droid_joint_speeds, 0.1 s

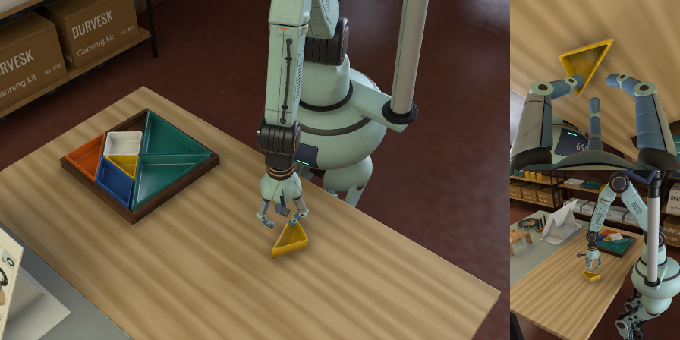R joints -22 23 132 -1 18 99, 309 148 73, -1 4 -100, 25 -97 -5, 40, tips 0 -28 146, 24 14 147, -24 14 146. Torso joints 273. Base. Camera 1063 696 1130, -55 -46 -70, -64 77 1

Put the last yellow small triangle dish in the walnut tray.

[0.00, 0.00, -0.01, -0.02, 0.00, 0.02, 0.71, 0.000, 0.000, 0.000, 0.000, 0.000, 0.000, 0.000, 0.000, 0.000, 0.000, 0.000, 0.000, 0.00]
